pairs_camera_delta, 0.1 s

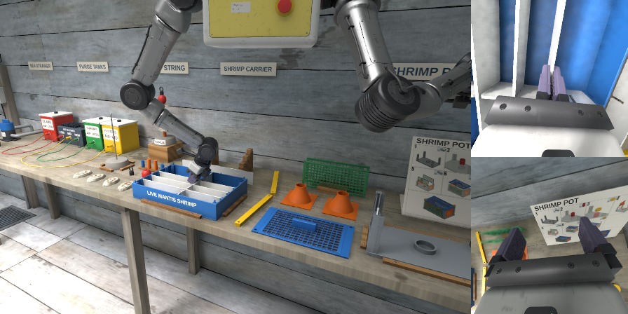R 685 -164 887, 37 36 86, 88 16 -45, 94. L -180 100 1200, -42 77 48, 46 -28 84, 3. Base. Camera 532, 0 -95 -32

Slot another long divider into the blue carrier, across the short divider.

R: position x=+0 y=+0 z=+0 | L: position x=+0 y=+0 z=+0 rotation rx=+0.0 ry=+0.0 rz=+0.1 grip=+12
